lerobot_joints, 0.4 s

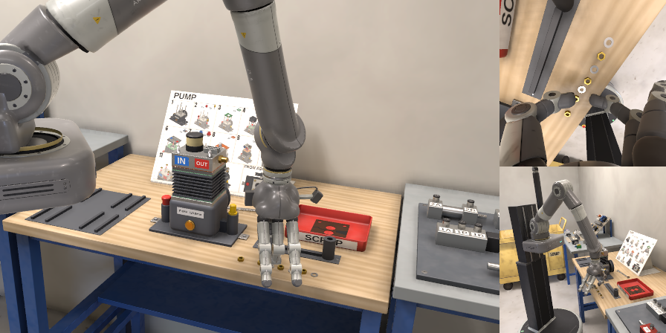R joints 13 47 12 114 -32 25 122, 533 -22 810, 0 0 -100, -32 -95 0, 21, tips 0 -24 158, 30 122 159, 0 21 160, -30 123 159. Torso joints 821. Base. Camera 46 -879 1354, 42 85 -33, 90 -43 4
{"j1.pos": 13.5, "j2.pos": 47.2, "j3.pos": 12.5, "j4.pos": 114.4, "j5.pos": -32.2, "j6.pos": 24.7, "j7.pos": 121.9, "grip.pos": 14, "thumb_x.pos": 0.0, "thumb_y.pos": -23.6, "thumb_z.pos": 157.8, "index_x.pos": 30.3, "index_y.pos": 122.2, "index_z.pos": 159.3, "middle_x.pos": 0.0, "middle_y.pos": 20.8, "middle_z.pos": 160.1, "ring_x.pos": -30.3, "ring_y.pos": 122.9, "ring_z.pos": 158.7, "t1.pos": 821.0, "forward.pos": 0.0, "left.pos": 0.0, "turn_left.pos": 0.0}

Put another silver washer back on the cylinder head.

{"j1.pos": 12.2, "j2.pos": 50.1, "j3.pos": 10.9, "j4.pos": 113.3, "j5.pos": -32.0, "j6.pos": 22.2, "j7.pos": 123.0, "grip.pos": 14, "thumb_x.pos": 0.0, "thumb_y.pos": -22.8, "thumb_z.pos": 157.8, "index_x.pos": 30.3, "index_y.pos": 125.6, "index_z.pos": 156.0, "middle_x.pos": 0.0, "middle_y.pos": 21.5, "middle_z.pos": 160.1, "ring_x.pos": -30.3, "ring_y.pos": 125.3, "ring_z.pos": 156.3, "t1.pos": 821.0, "forward.pos": -0.1, "left.pos": 0.0, "turn_left.pos": 0.0}
